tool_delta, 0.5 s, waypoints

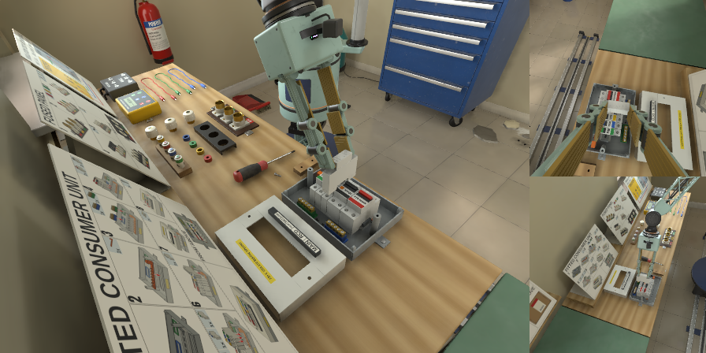R 100 353 445, 29 88 -37, -77 -1 -63, 43. Base. Camera 534, -7 67 73, 100 10 0

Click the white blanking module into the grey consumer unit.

R416478501499498504486
